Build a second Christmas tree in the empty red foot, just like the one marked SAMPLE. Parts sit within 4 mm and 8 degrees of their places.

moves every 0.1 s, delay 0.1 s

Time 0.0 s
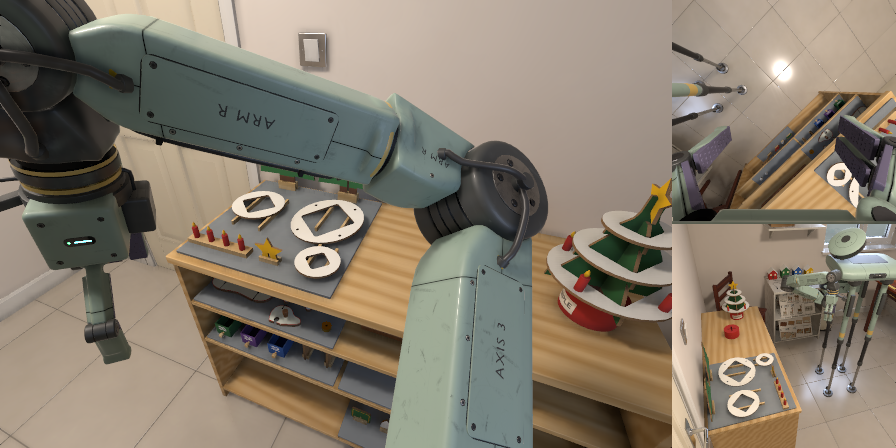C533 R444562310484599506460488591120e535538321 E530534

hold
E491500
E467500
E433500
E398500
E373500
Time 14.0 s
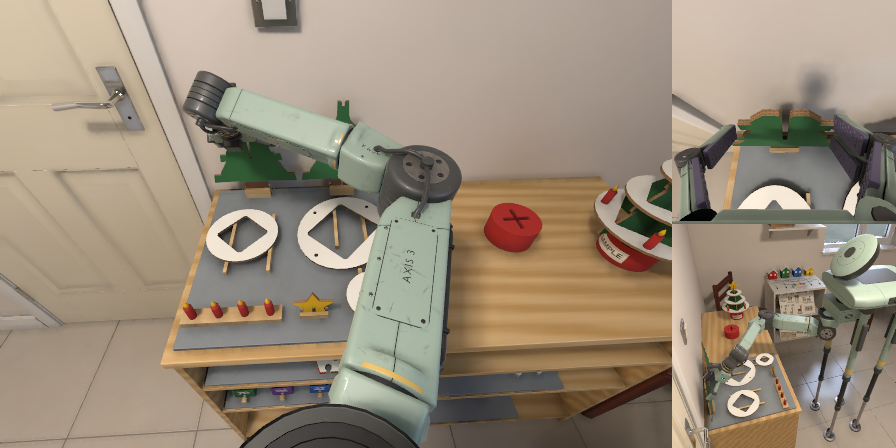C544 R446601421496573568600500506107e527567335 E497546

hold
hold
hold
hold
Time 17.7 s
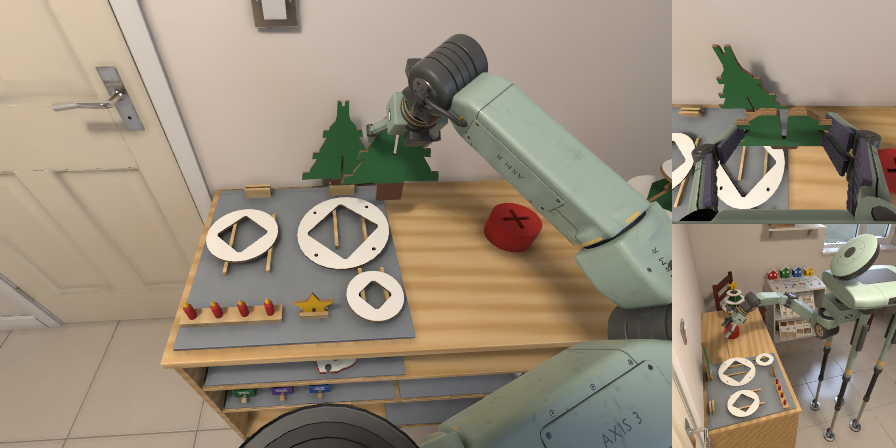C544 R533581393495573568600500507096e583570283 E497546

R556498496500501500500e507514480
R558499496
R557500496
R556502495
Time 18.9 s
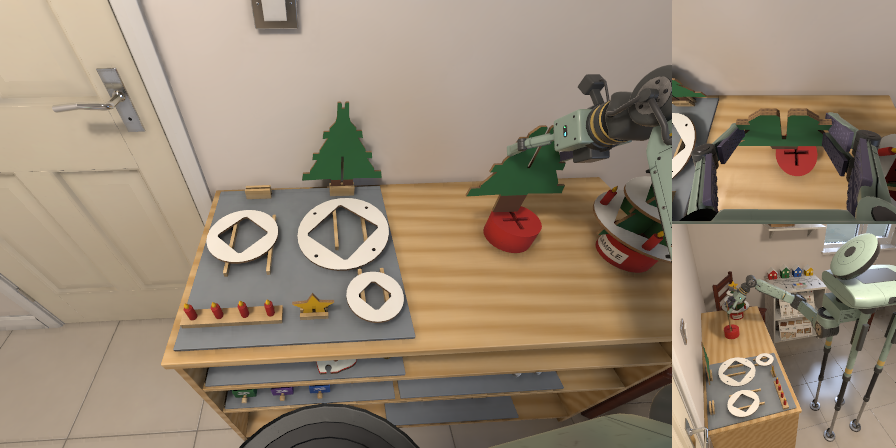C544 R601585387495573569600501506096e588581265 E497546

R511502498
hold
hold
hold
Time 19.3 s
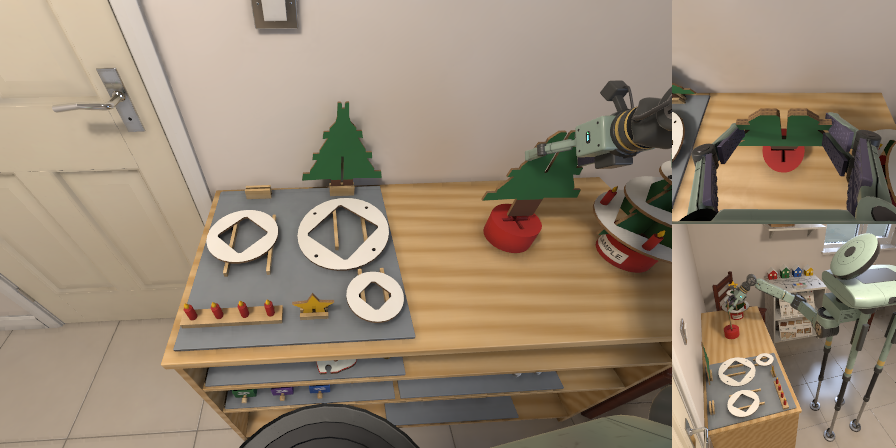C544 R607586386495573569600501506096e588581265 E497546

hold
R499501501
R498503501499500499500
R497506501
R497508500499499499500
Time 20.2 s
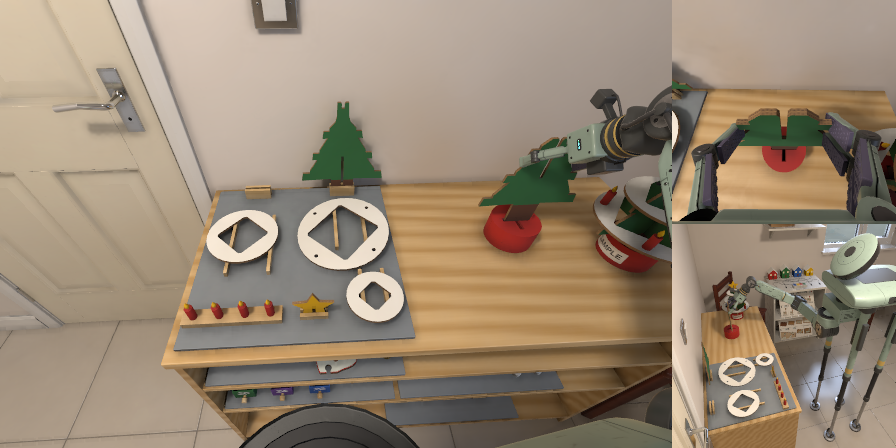C544 R606590386495574568600500507096e588583265 E497546

R499517500
R500515500
R501510499
R500505500
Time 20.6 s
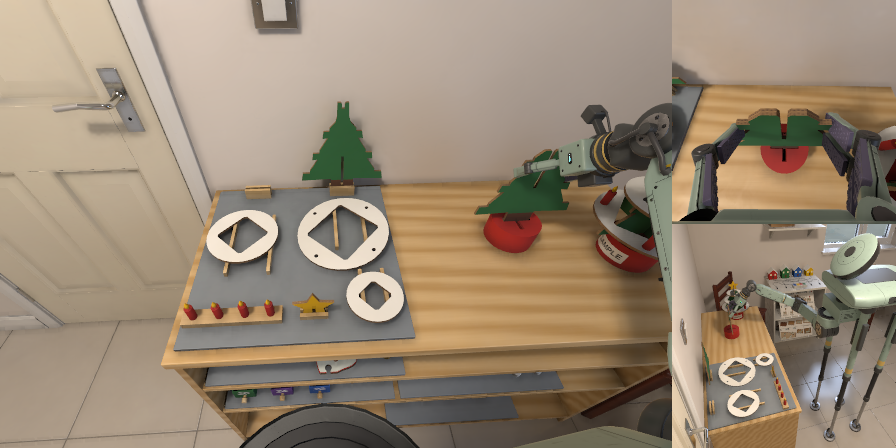C544 R606597386495574568600500507096e588587264 E497546

R500501500
hold
hold
R500500500500500500516
hold
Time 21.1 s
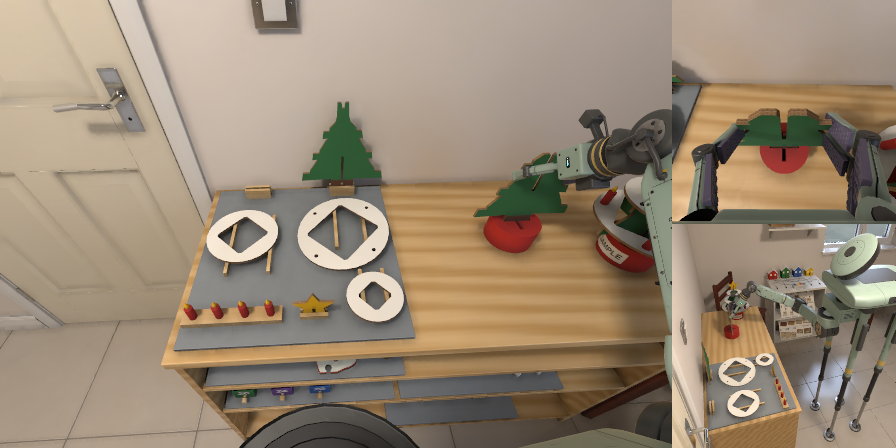C544 R606598386495573568600500507096e588588263 E497546

hold
hold
R500500500
hold
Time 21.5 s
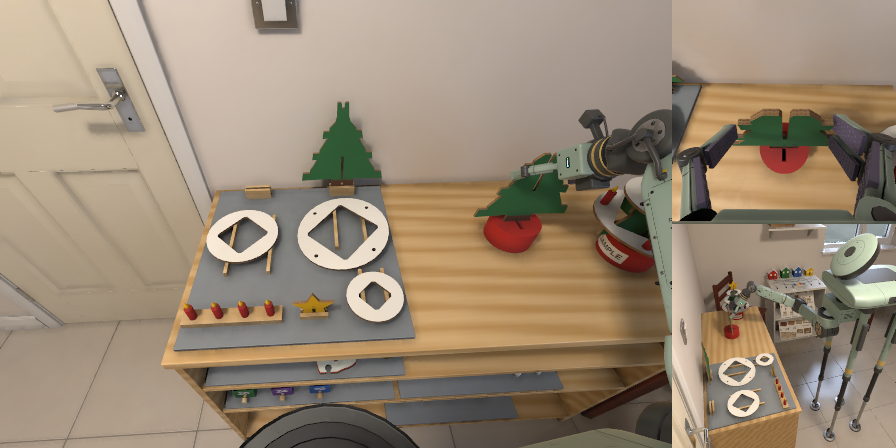C544 R606598386495573568600500507112e588588263 E497546

hold
hold
R500497497
R501493493
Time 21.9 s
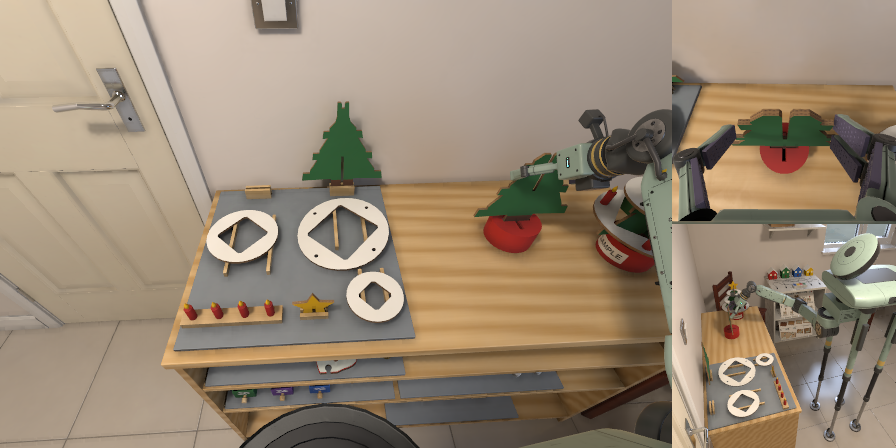C544 R606598386495573568600500507112e588588263 E497546

R501485486
R500481482
R493480480
R484484482501500500500
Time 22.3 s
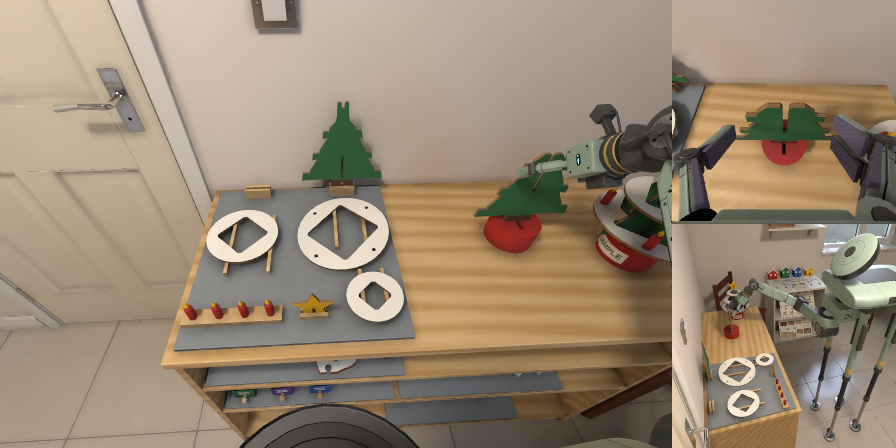C544 R606593381496573568600500507112e589586260 E497546

R468491486
R456498491501500500504
R447502497501500501500
R446503504502500501500
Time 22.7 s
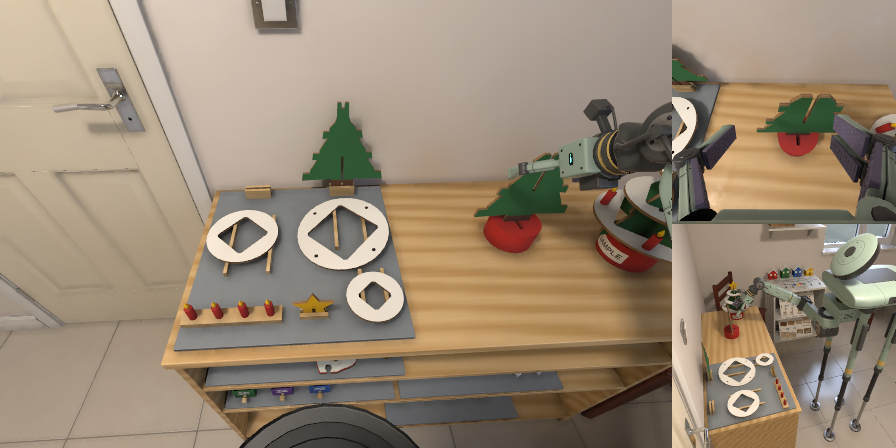C544 R594589375496572569600499506113e589586253 E497546

R445503509
R445503513501499500500
R446502517502499500500e499500521
R447502520e498500527
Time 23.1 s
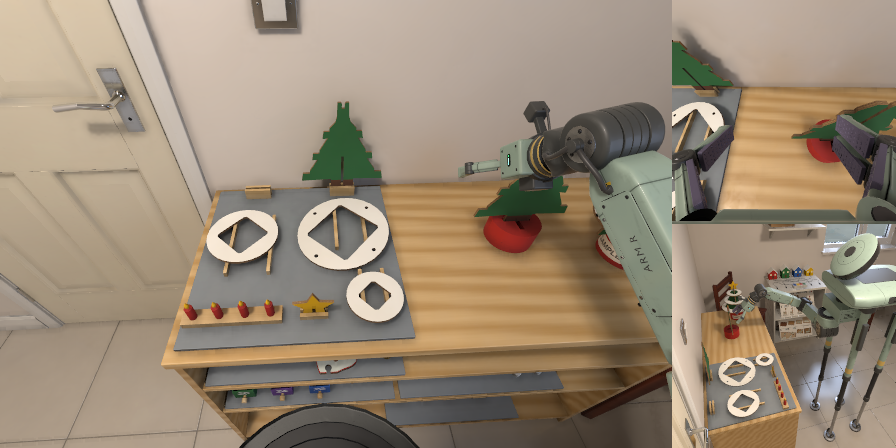C544 R572590378496571571600499506116e589587255 E497546

R447502523502499501500
R449502525
R451502525502500500500
R449502526502500500500
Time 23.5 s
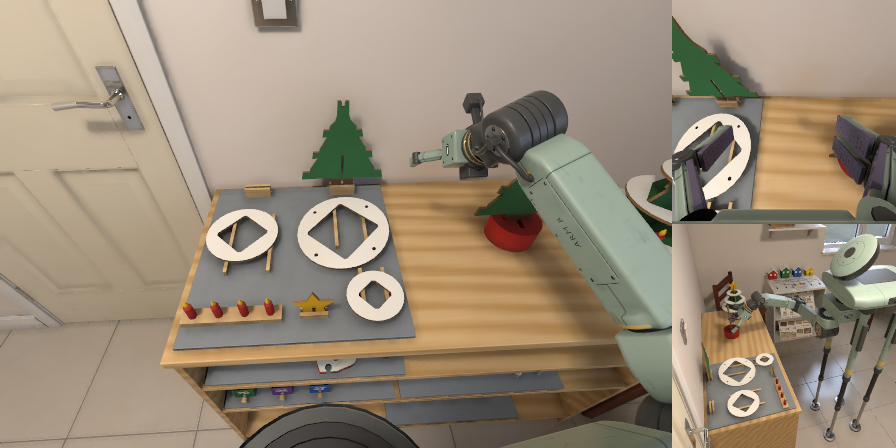C544 R551590386495569572600500507116e587585267 E497546

R449502526
R451502526502500501500
R451502526
R449502525502499500500
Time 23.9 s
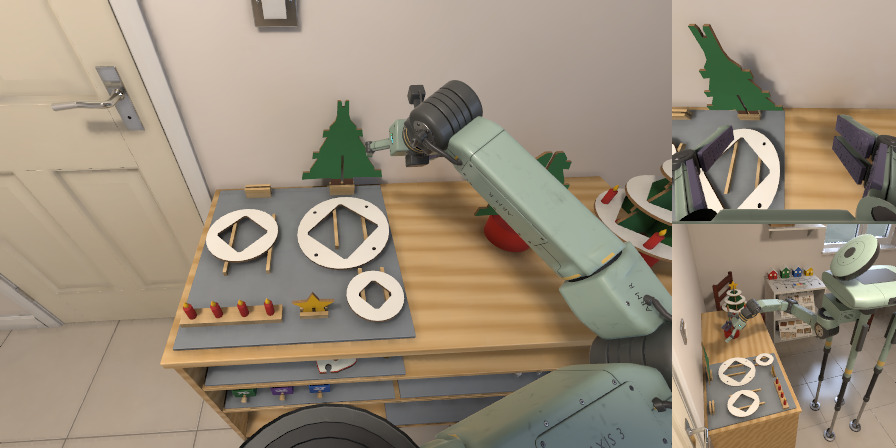C544 R530591397495568574600500506116e583582284 E497546

R451502523502500500500
R454502520502500500500
R466501515502500500500
R479500509
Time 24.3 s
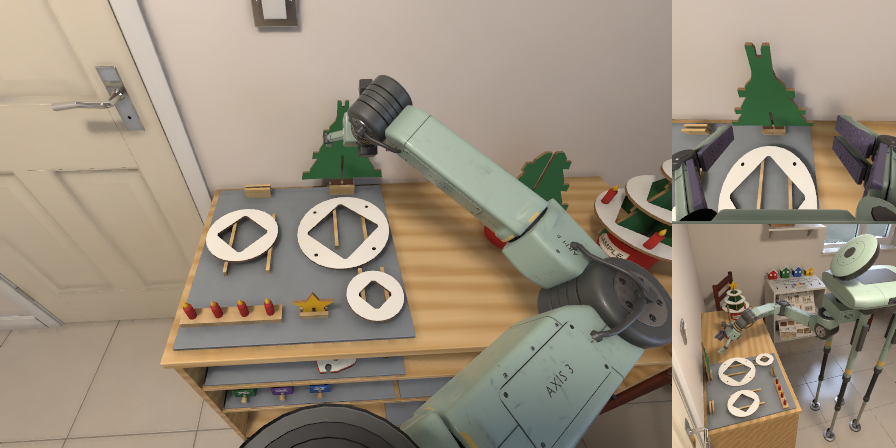C544 R510591407495566575600500507116e574579300 E497546

R490500504
hold
hold
hold
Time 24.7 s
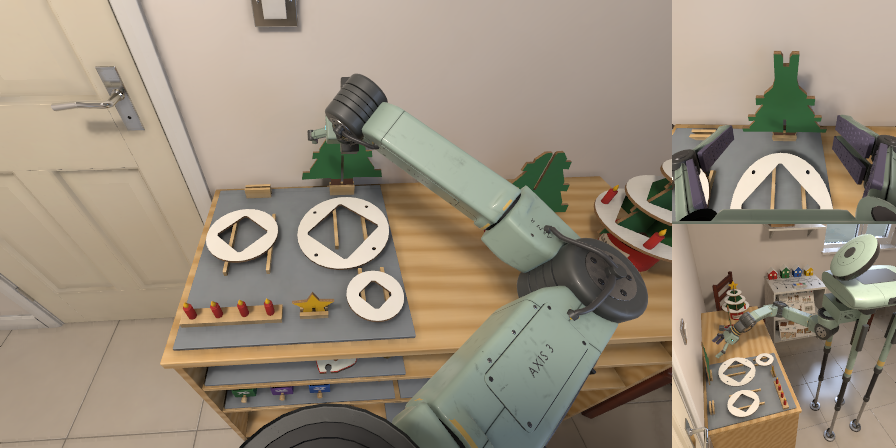C544 R504592409495565576600500507116e571579305 E497546

hold
R500502503
R500505508
R500509516
R499512522
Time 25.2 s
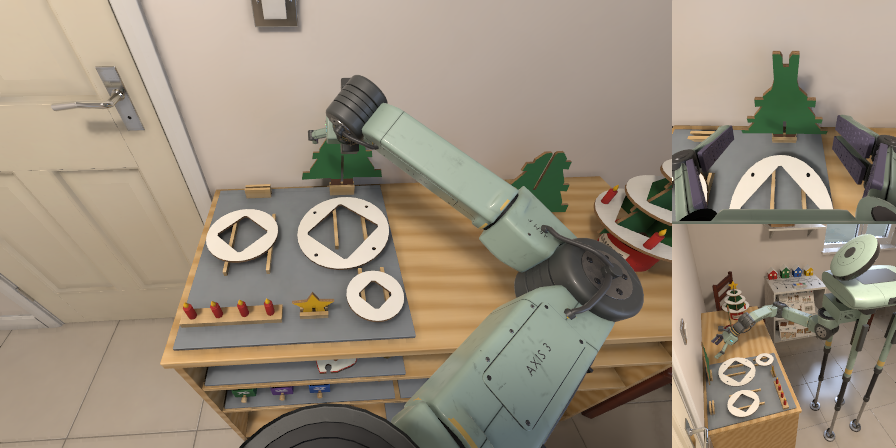C544 R504593411495565576600500507116e570579305 E497546

R499514524
R499514522500501500500
R499512517
R499510514
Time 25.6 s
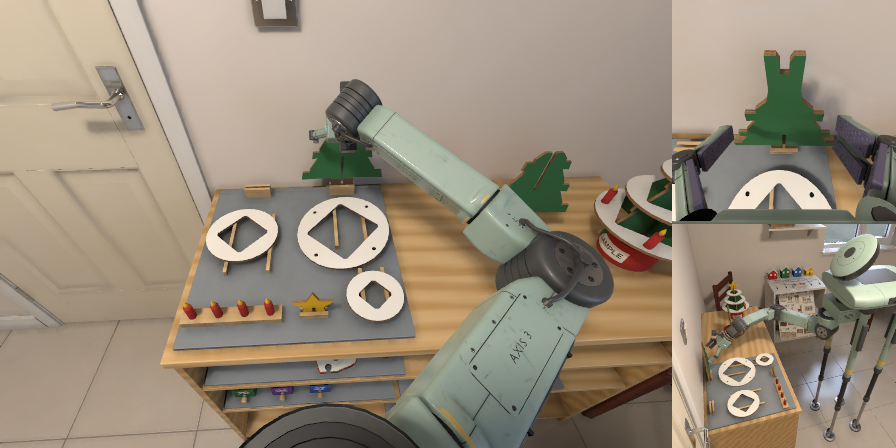C544 R504598421495566575600500506116e566581310 E497546

R500508509500500500500
R500505505
R500502502
hold
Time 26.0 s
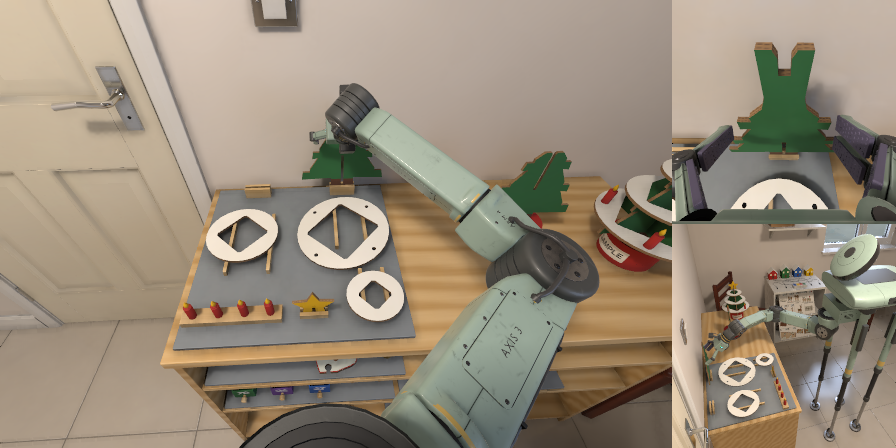C544 R503601424495566575600500506116e564583312 E497546

hold
R500500500500500500473
hold
hold
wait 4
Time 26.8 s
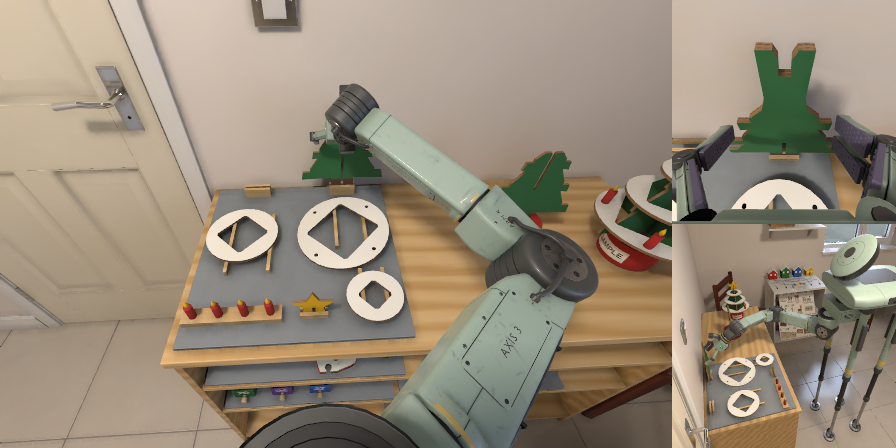C544 R503601424495566575600500506112e564583312 E497546

hold
hold
hold
hold
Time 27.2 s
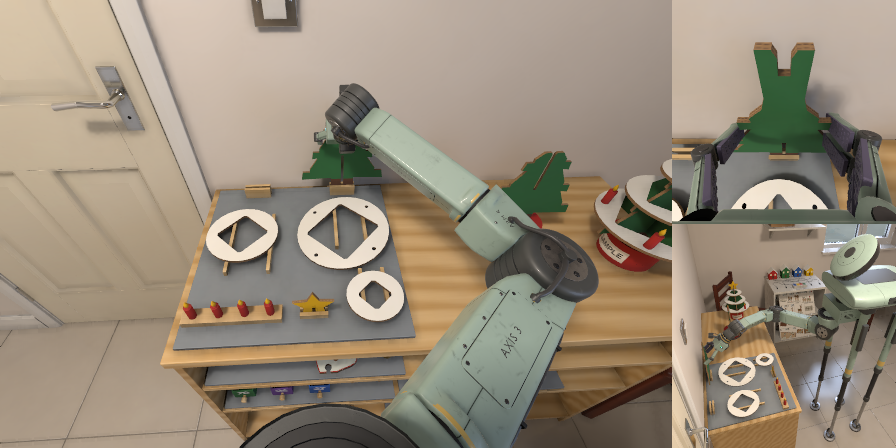C544 R503601424495566575600500506096e564583312 E497546

R500498500500500500490
R500494500
R500486500
R500480500
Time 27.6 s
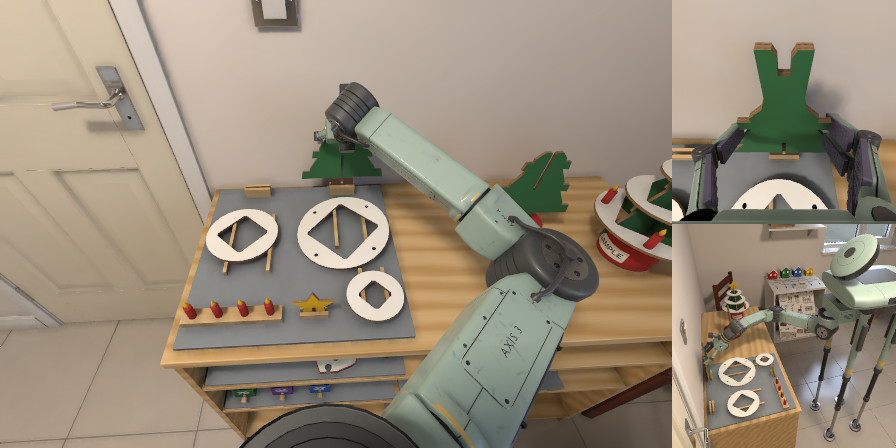C544 R503600424495566575600500506096e564582312 E497546

R500475500
R500474500
R500480500
R500486500
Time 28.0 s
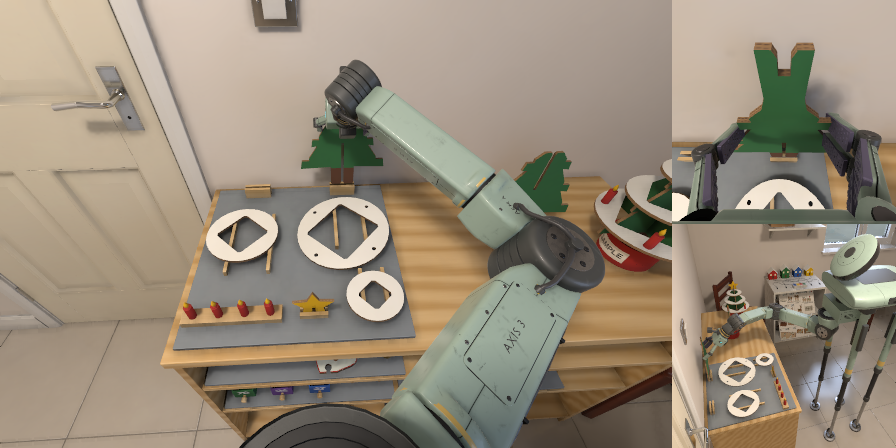C544 R503591424495566575600500506096e564577313 E497546

hold
R500498500
hold
hold
R506497498500502500500
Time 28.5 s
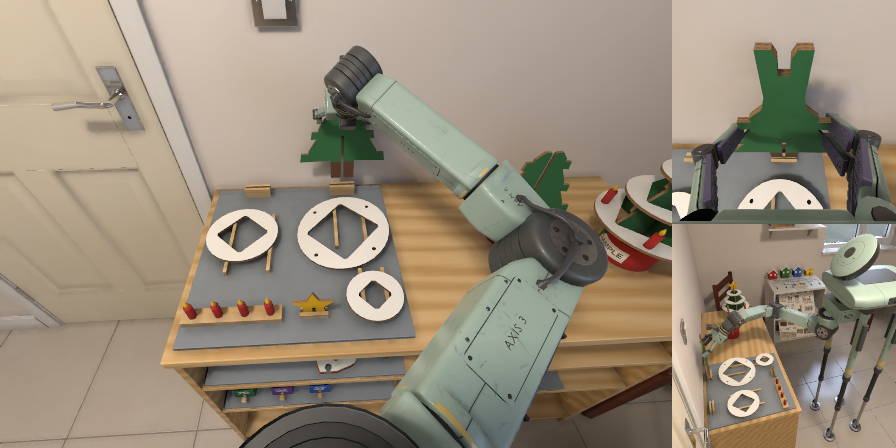C544 R503587424495566575600500506096e563575313 E497546

R513493496500505500500
R525485492500511500500
R533479488500515500500
R540474485500518500500
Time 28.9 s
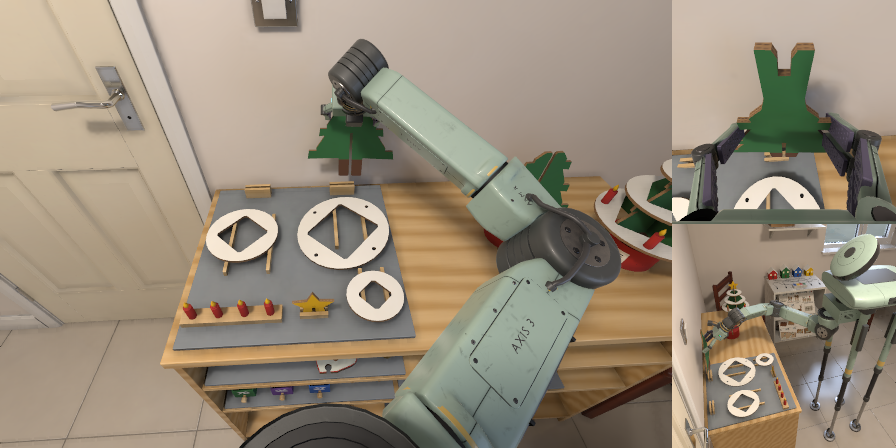C544 R510583422503566575600500496096e565573312 E497546

R543471485500519500500
R543470485500519500500
R545467484500520499500
R544467484499520499500
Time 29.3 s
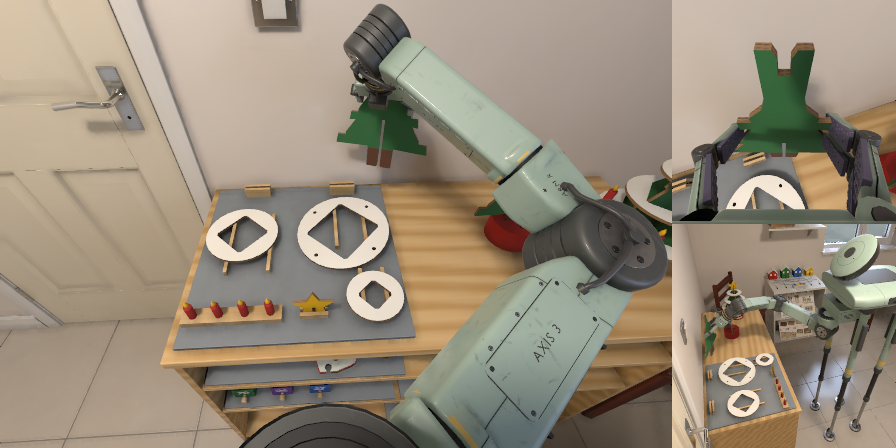C544 R528572416522565572595501470096e568566307 E497546

R544467485499520500500
R543467485500519500500
R543468484500519500500
R543468484500519499500
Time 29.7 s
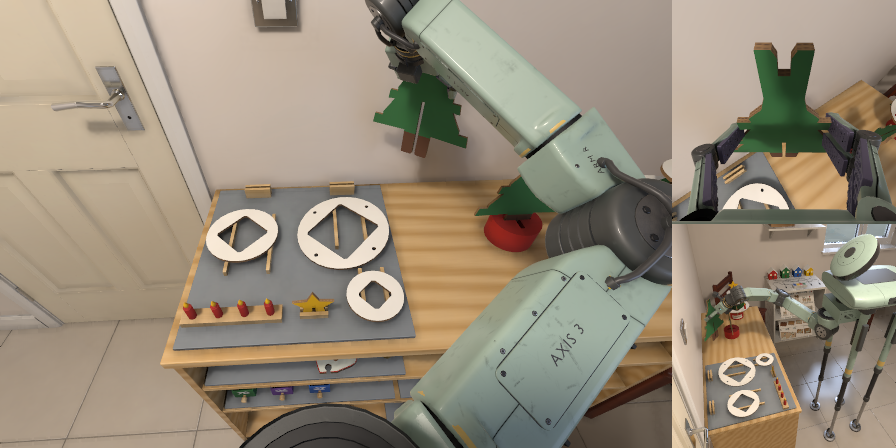C544 R546558409541566563584501445096e569556304 E497546

R544469484500520499500
R543472484500520499500
R543474483500520500500
R542478484500519500500
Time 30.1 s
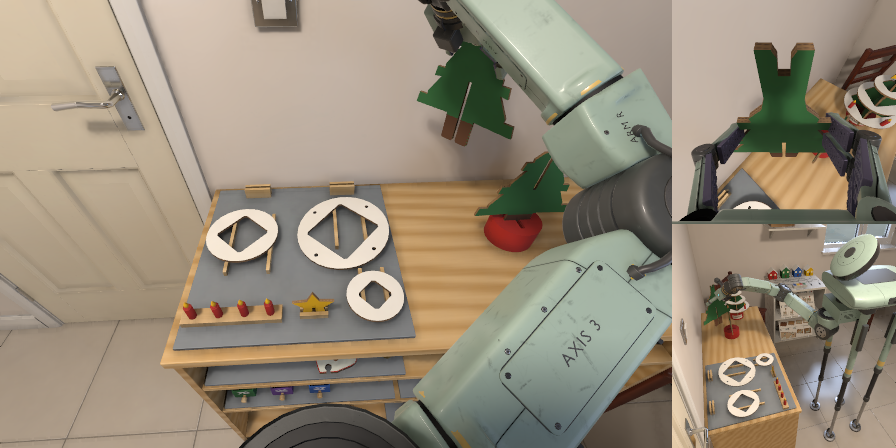C544 R564546402557566549565500424096e567547301 E497546

R543480484500519499500
R543484484500519499500
R542488484500519499500
R542494484500519499500
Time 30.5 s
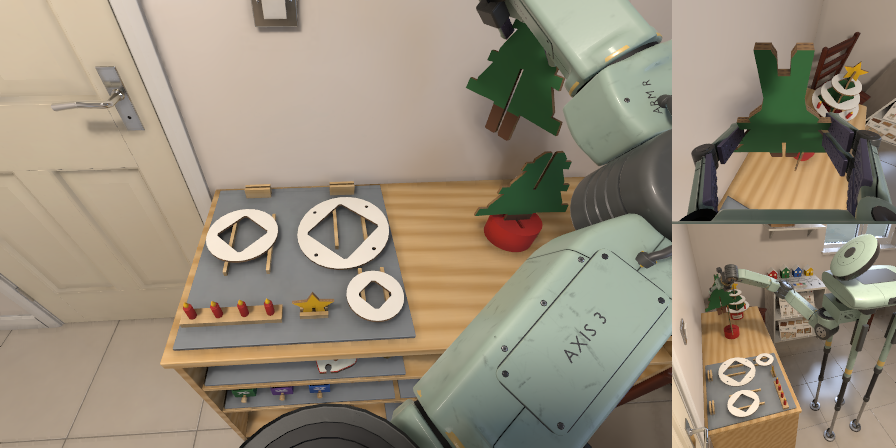C544 R581538396568566532543500410096e565540300 E497546

R542498483500519500500
R541503484500519500500
R538505485500517499500
R527505490500513499500
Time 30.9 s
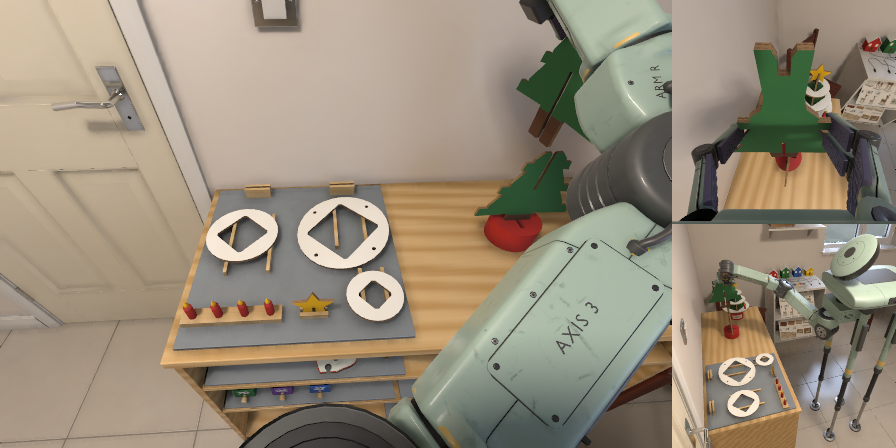C544 R599538389574566513517500401096e563538301 E497546

R518503493500508499500
R507501497500504500500
hold
R500501500
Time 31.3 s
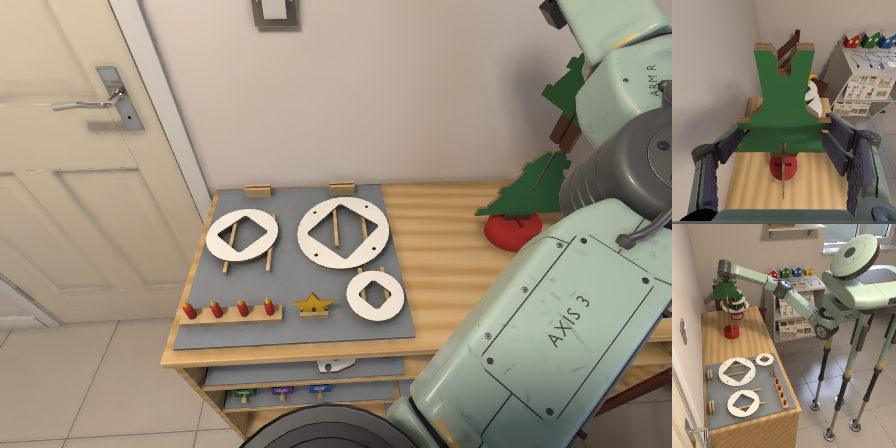C544 R605539387575566505506500400096e562538302 E497546

hold
hold
hold
R500501501
R500502501
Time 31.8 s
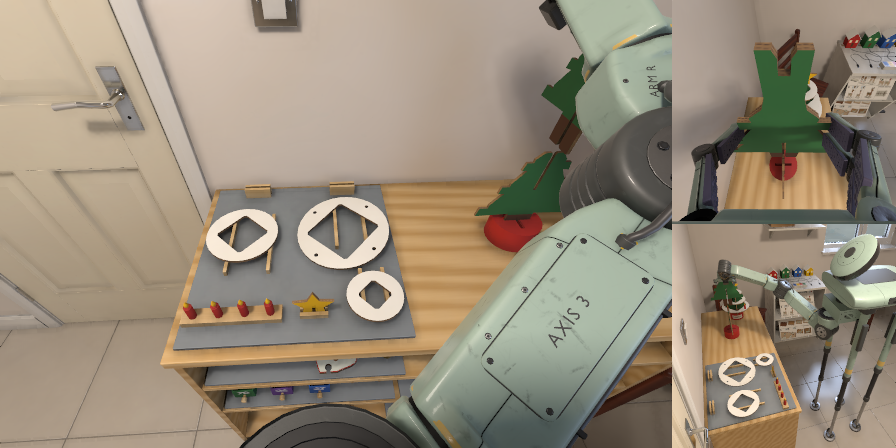C544 R605539387575566505506500400096e562538302 E497546

R500505501
R500507501
R500511501
R500514500
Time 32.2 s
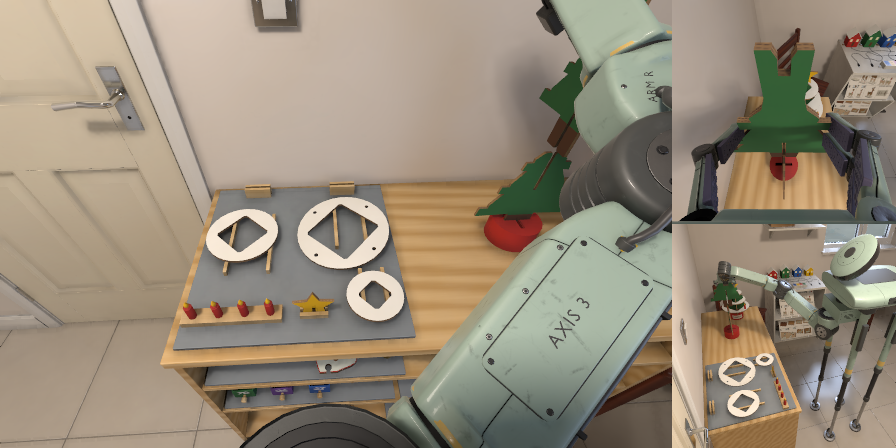C544 R605542387575566505506500400096e563539302 E497546

R500522500
R500529500
R500535500e513522496
R500535500e512518494
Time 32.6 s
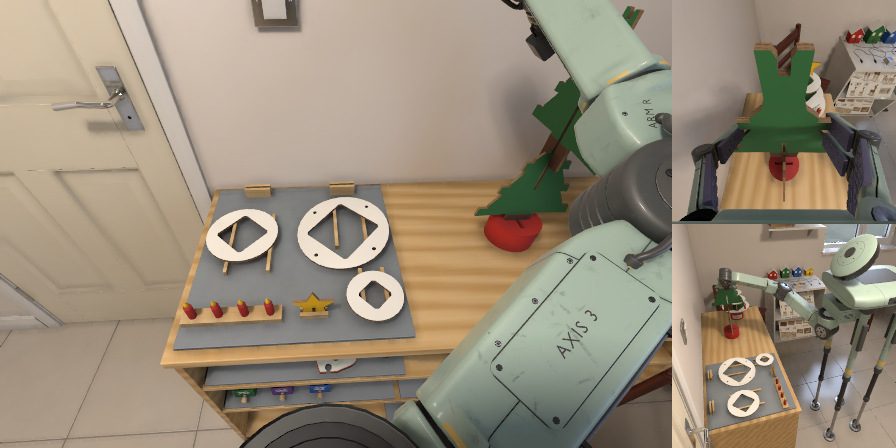C544 R605551387576565505506500400096e566544301 E497546

R500533500e509510493
R500529500e507506493
R500522500
R500517500
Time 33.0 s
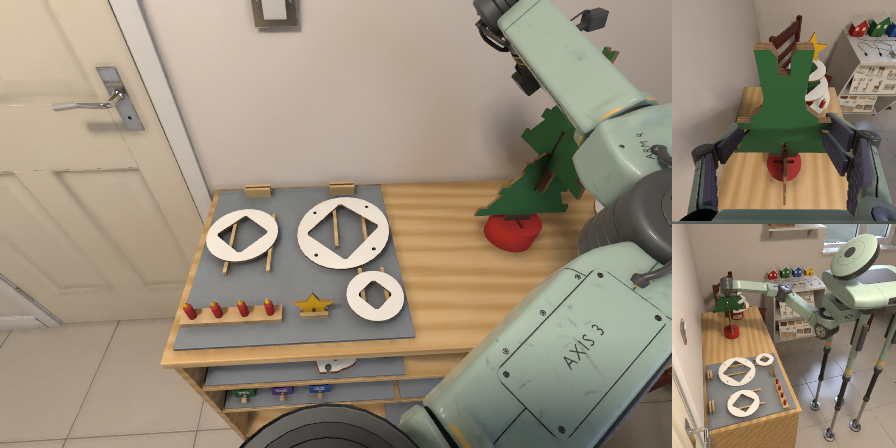C544 R605565387576565505506500400096e571550298 E497546

R500514500e503503496
R500518500e503500494
R500525500e504503495
R500530500
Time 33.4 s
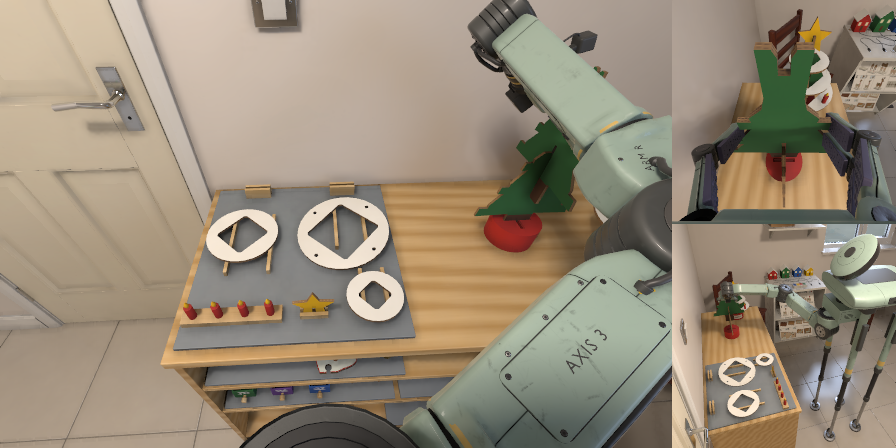C544 R605572387576565505506500400096e572551297 E497546

R500532500
R500533500
R500527500
R500522500
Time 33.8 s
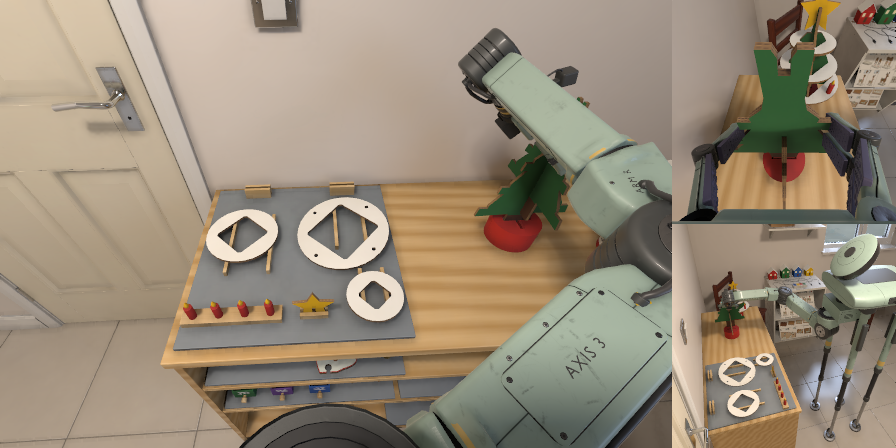C544 R605585387575566505506500400096e574556296 E497546

R500516500
R500515500
R500516500
R500517500
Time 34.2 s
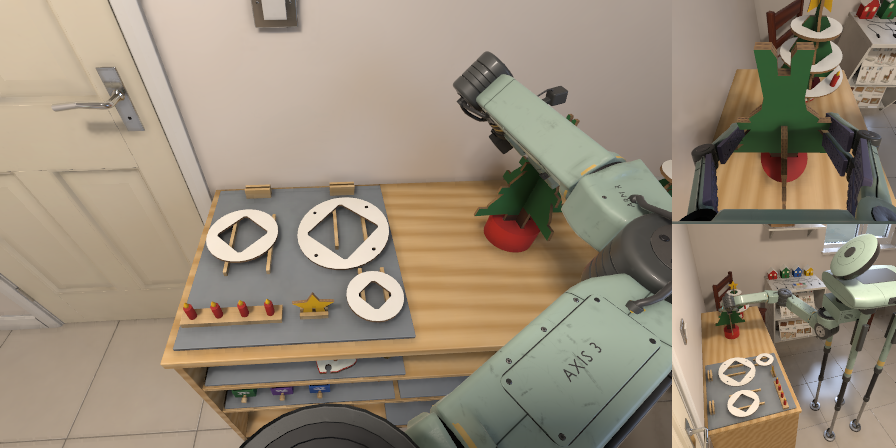C544 R605592387575566505506500400096e575560296 E497546

R500515500
R500510500
R500505500
hold
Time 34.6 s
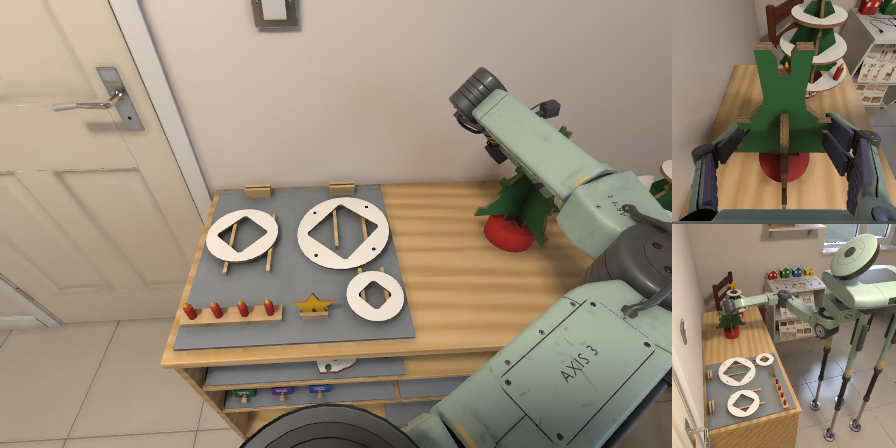C544 R605597387575566505506500400096e576563296 E497546

hold
R500501500500500500516
hold
hold
hold
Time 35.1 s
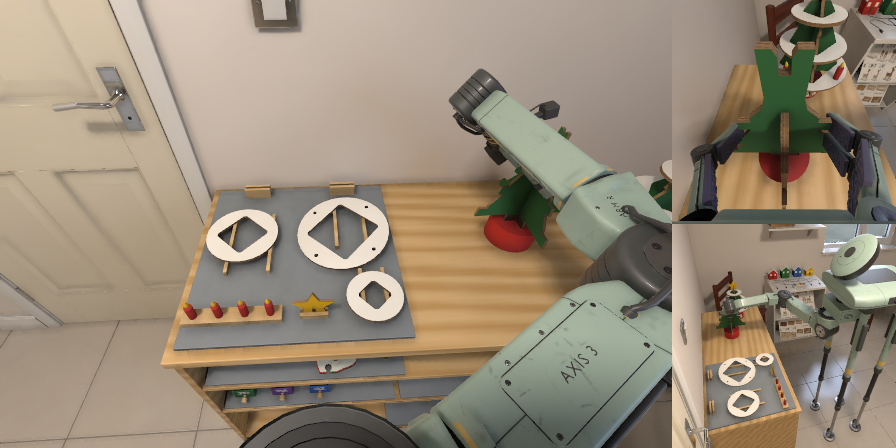C544 R605598387575565505506500400099e576563296 E497546

hold
hold
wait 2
R497497500
R493494499
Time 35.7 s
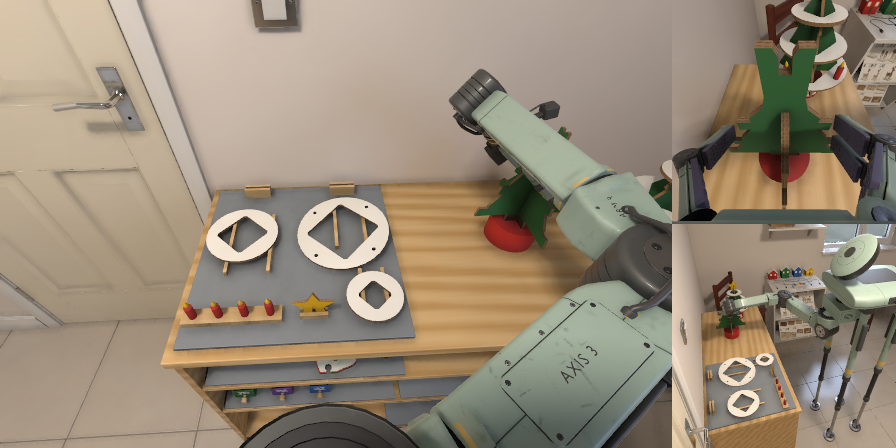C544 R605598387575566505506500400112e576563296 E497546

R487488499e497488501
R482483499e495480501
R479478499e494480502
R480474499e494483502
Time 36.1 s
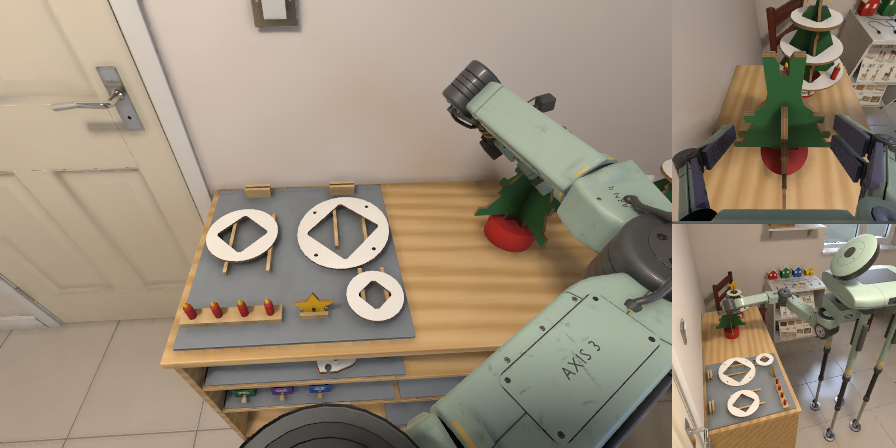C544 R601593387575565505506500400112e575559296 E497546

R487466500e493481502
R494458500
R499454500
R500458499
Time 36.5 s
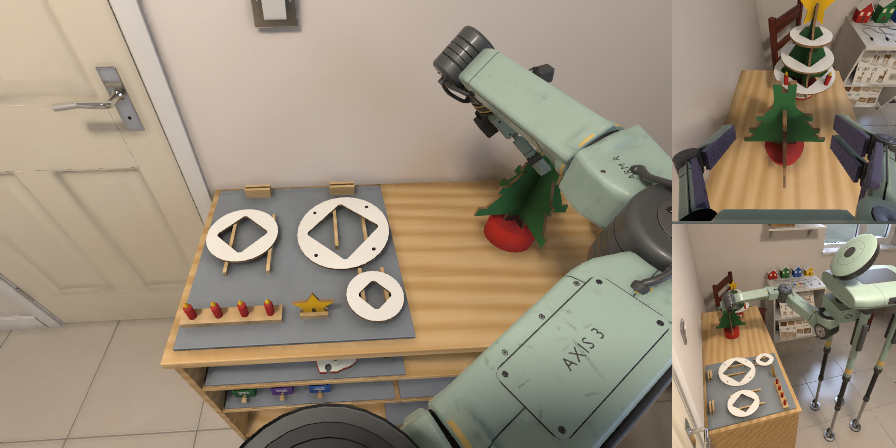C544 R595580387575565505507500400112e572551297 E497546

R500465500
R500473500
R500484500
hold
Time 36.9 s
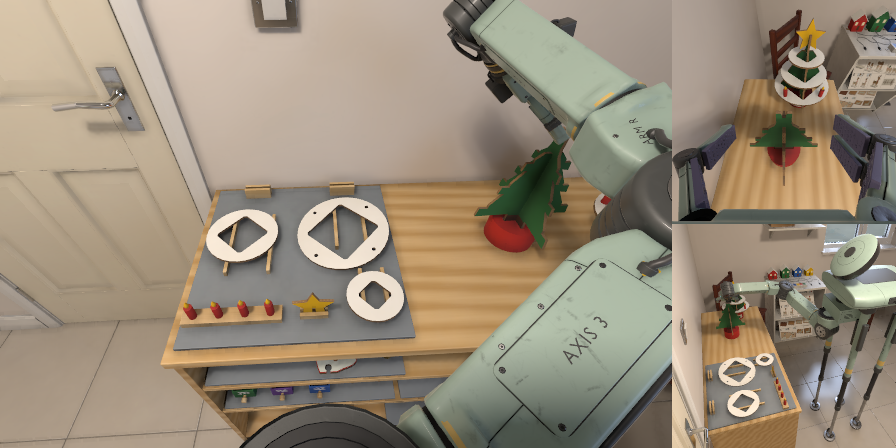C544 R595565386575566505506500400112e569544297 E497546

hold
hold
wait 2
B499497500
B498491500
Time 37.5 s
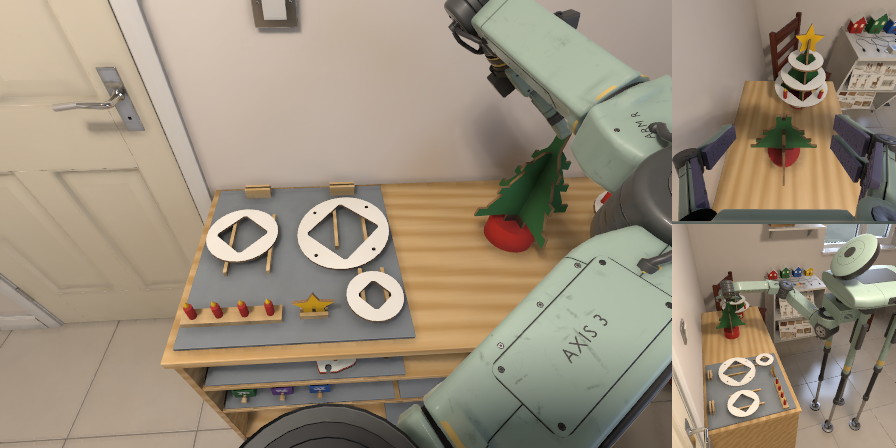C544 R595564386575566505506500400112e568543297 E497546

B497484500
B496478501
B495473501
B494468501
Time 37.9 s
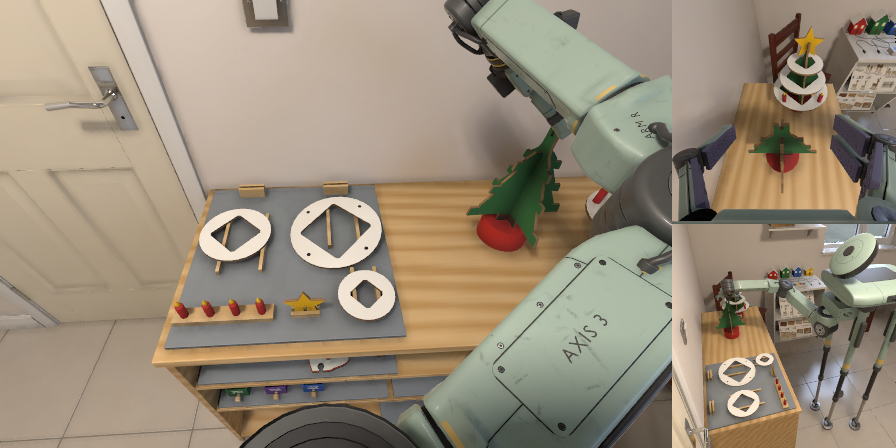C544 R595564386575565505506500400112e568543297 E497546

R501500500 B493464500
B493461501
B493458501
B492457501
